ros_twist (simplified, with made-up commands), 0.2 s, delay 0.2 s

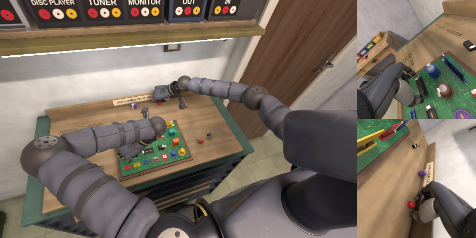R 714 52 41, 42 -7 -90, 17 99 0, 17, tips 15 24 124, 15 69 126, 6 44 74, -10 40 66, -21 39 59. L 435 263 52, 4 2 -100, 1 -100 -2, 31, tips 15 -16 124, 16 -77 125, 7 -45 62, -10 -43 56, -22 -42 51. Camera 78 252 739, 55 -29 -78, -34 -93 11

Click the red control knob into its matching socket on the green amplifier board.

right_twist: {linear: {x: -0.001, y: -0.001, z: -0.003}, angular: {x: 0.00, y: 0.00, z: 0.00}}
right_gripper: {position: 0.018}
right_thumb: {thumb_x: 0.000, thumb_y: 0.000, thumb_z: 0.000}
right_index: {index_x: 0.000, index_y: 0.000, index_z: 0.000}
right_middle: {middle_x: 0.000, middle_y: 0.000, middle_z: 0.000}
right_ring: {ring_x: 0.000, ring_y: 0.000, ring_z: 0.000}
right_little: {little_x: 0.000, little_y: 0.000, little_z: 0.000}
left_twist: {linear: {x: 0.004, y: -0.001, z: -0.009}, angular: {x: 0.00, y: 0.00, z: 0.00}}
left_gripper: {position: 0.015}
left_thumb: {thumb_x: 0.000, thumb_y: 0.000, thumb_z: 0.000}
left_index: {index_x: 0.000, index_y: 0.000, index_z: 0.000}
left_middle: {middle_x: 0.000, middle_y: 0.000, middle_z: 0.000}
left_ring: {ring_x: 0.000, ring_y: 0.000, ring_z: 0.000}
left_little: {little_x: 0.000, little_y: 0.000, little_z: 0.000}
